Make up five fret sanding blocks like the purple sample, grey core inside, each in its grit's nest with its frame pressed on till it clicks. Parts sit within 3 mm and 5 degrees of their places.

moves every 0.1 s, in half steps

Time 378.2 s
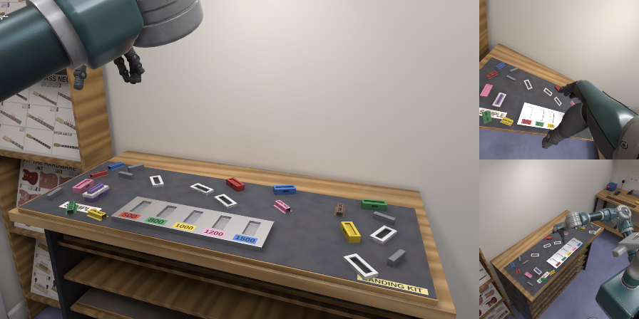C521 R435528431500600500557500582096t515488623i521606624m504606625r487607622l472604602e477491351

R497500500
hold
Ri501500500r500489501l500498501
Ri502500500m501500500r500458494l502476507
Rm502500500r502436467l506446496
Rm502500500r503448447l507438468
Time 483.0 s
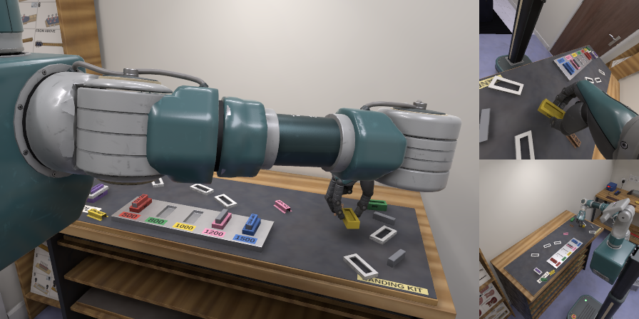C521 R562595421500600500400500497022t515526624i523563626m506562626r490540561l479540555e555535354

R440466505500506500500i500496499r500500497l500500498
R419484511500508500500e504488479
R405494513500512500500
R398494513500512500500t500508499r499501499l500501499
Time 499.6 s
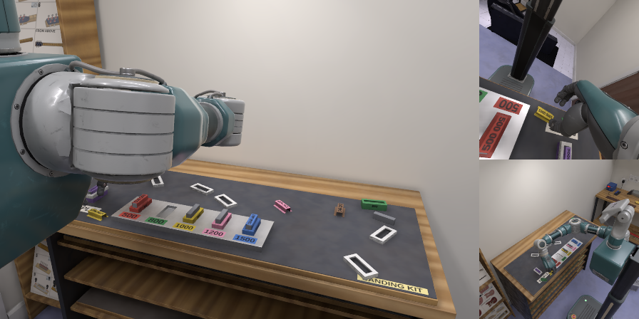C521 R415596438501600500451500413036t515521624i524572625m507572626r490540566l479539559e492544419

hold
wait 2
R502500499
R502502499
hold
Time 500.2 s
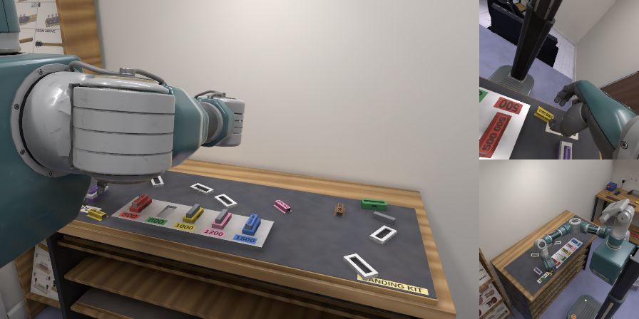C521 R415596438501600500451500413036t515521624i524572625m507572626r490540566l479539559e492545419

hold
hold
R499514498t500505500i500495500m500494500
R499526498
R497534497t500505500i500495500m500494500
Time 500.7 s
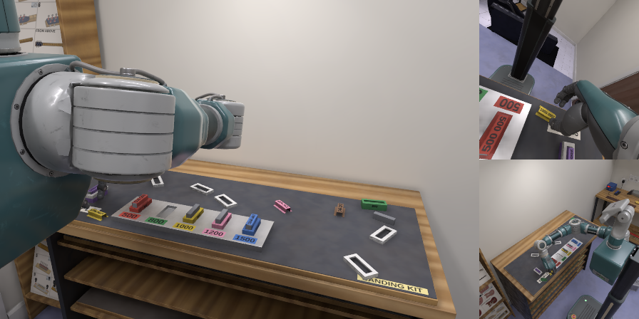C521 R415599437501600500451500413029t515525624i524569626m507568626r490540566l479539559e492546419

R497532497t500504500i500495500m500494500
R499532498t500504500i500495500m500494500
R499528498t500504500i500494500m500494500
R499518498t499504500i500494500m500494500
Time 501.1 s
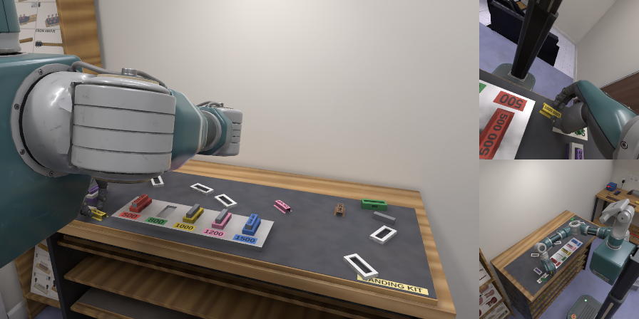C521 R415606437501600500451500413018t516529624i524563626m507561626r490540566l479539559e491550418

Rt499504500i500494500m500494500
Rt500505500i500494500m500494500
Rt500500499i500494500m499499500
Rt500503499i500498499m499497499
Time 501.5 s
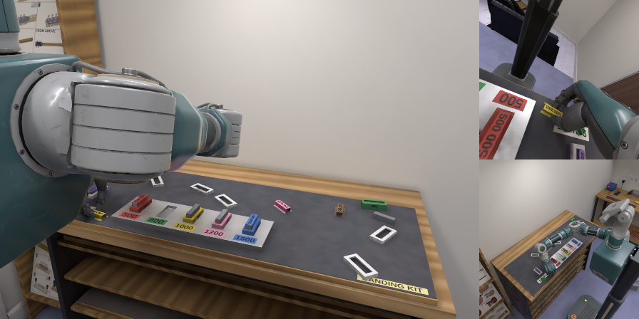C521 R415606437500600500451500413012t515530625i524557626m507557626r490540566l479539559e491550418

Rt500508498i499498499m499496498r500500499l500500499
R499496498t501512498i499498499m500495498r500500497l500500497
R500472497i499497499
R500446497t501509498r500500497e509470505
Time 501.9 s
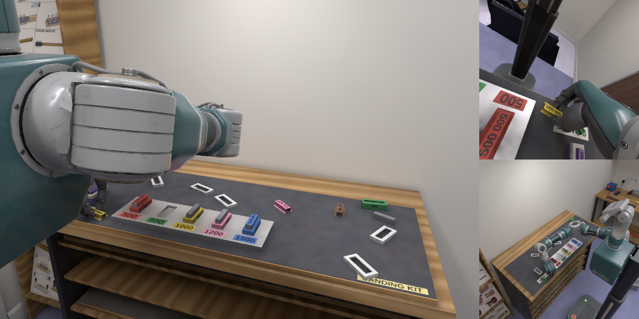C521 R415605437501600500451500413011t515531625i524557626m506557626r490540563l479539557e491549418

R513438497501508502500i499495498r500500497l501501497e527468501
R530446496500520500500t500509497e549476491
R553466496500534500500r500500497e576486477
R570484495500546500500r500501498l500501498e599492461
